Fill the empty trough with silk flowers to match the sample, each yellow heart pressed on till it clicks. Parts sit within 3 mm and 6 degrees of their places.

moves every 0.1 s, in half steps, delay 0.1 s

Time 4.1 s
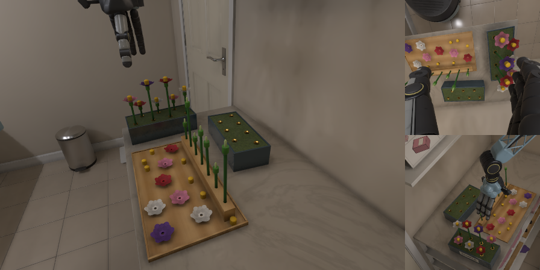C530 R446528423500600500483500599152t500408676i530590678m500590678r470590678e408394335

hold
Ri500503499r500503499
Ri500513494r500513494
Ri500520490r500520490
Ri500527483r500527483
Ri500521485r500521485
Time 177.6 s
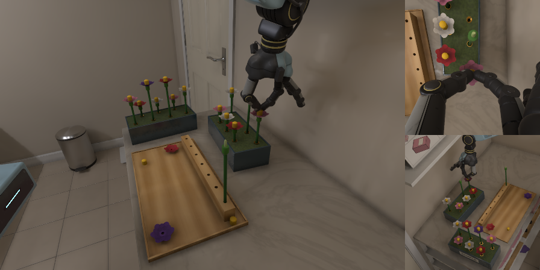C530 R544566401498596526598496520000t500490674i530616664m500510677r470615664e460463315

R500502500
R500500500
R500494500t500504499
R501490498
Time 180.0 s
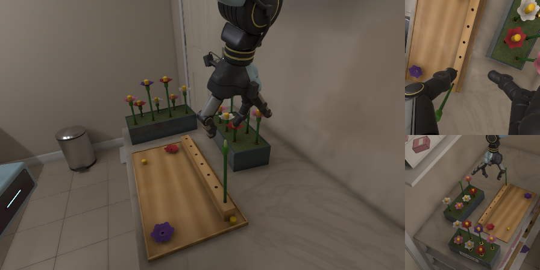C530 R510568369487597522580497560060t500458676i530624657m500540678r470623658e439444291

R428544440496468501500
R428546440496468501500
R432548441498468499500
R436552440500468500500
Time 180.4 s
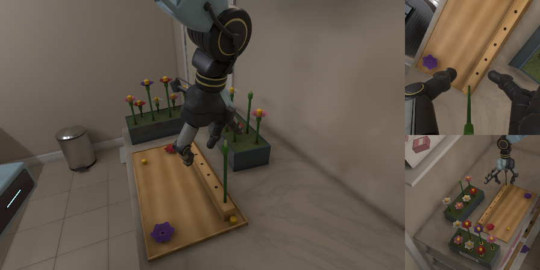C530 R494578356484597516562498578060t500457676i530624657m500540678r470623658e433441286

R439554437499468502500e501502469
R446558435499470504500
R452560434499470504500
R459558439499474504500
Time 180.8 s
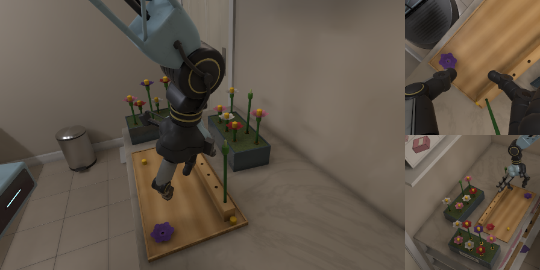C530 R481591343479597512542498591060t500457676i530624657m500540678r470623658e435442280

R467550449499478502500
R476538460499484502500
R483524472499488502500
R490512485
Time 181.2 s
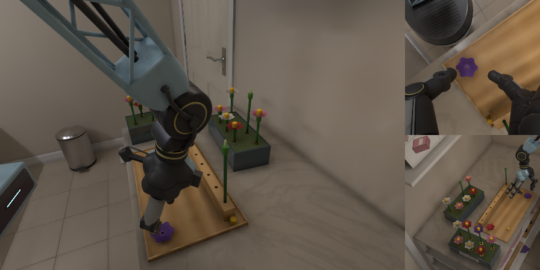C530 R474600332476597509528498596060t500457676i530624657m500540678r470623658e438444276

R495506495
hold
hold
R502510501500498500500t500501500
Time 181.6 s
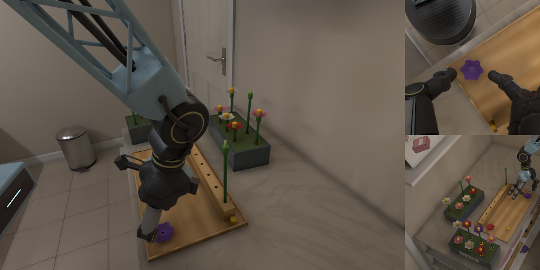C530 R473602331476597508526499596060t500457676i530624657m500540678r470623658e438444276

R501522502m500499500
R499532502t500503500i500497502m500495500r500499500
R500534500t500501500i500501500m500499500r500501498
R500528500t500501500m500499500
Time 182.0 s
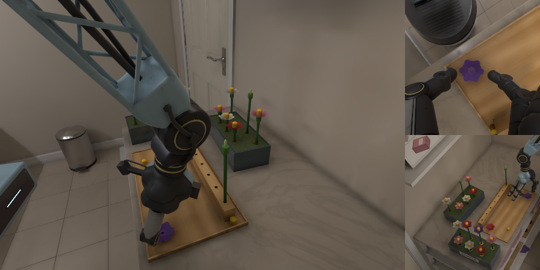C530 R473607331475597508525499597056t500459676i530623658m500538678r470621660e443448276

R500520500t500504499i500498502m500494499r500503498
R498512499t500501500i500500501m500499500r500505495
R500508500t500504500i500497502m500495500r500503497
Rt500500501i500501499m500502501r500503497
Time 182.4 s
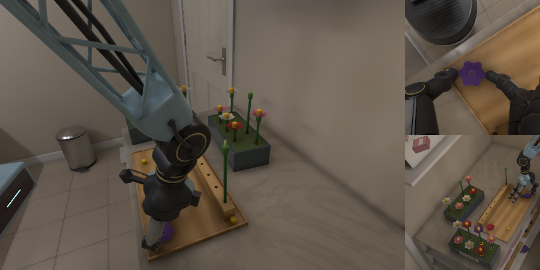C530 R473611331475597508525499597052t500461675i530624657m500535677r470622659e446450276

R500502500i500502498
Rt500501500i500504496m500499500
Rt500504499i500502498m500493498r500497502
Rt500505499i500497503m500491498r500493506
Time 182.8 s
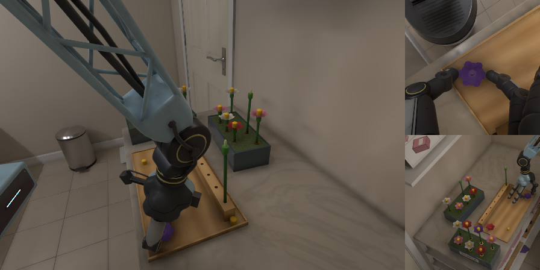C530 R473611331475597508525499597051t500461676i530621660m500536678r470624657e446450277

Ri500495504r500492506
Rt500505499i500494504r500492506
Rt500506499i500495504r500492506
Ri500493505r500492505
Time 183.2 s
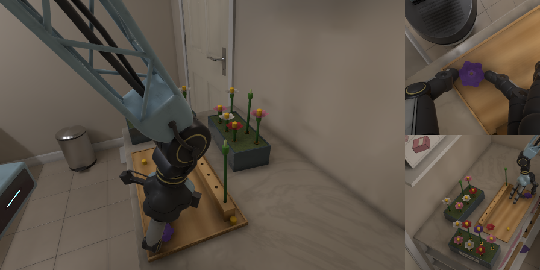C530 R473611331475597507525499597048t500462676i530614666m500533677r470615665e446450277

R500498500i500493504r500492505
R501484502i500497502r500492505
R503464505500502500500i500497502r500494504
R510444517500506500500i500495503m500494499r500494503
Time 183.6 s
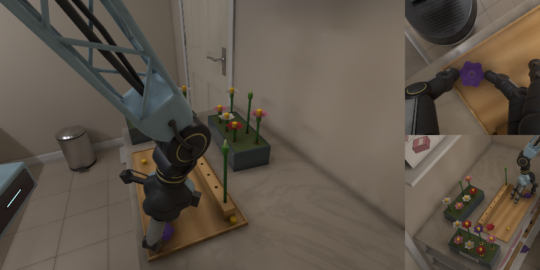C530 R474609331475597508526499597046t500463675i530609669m500533677r470605671e443448277

R519432535500508500500i500497502r500496502
R531426551500512500500
R542424564500514500500i500499500
R548426566501516502500
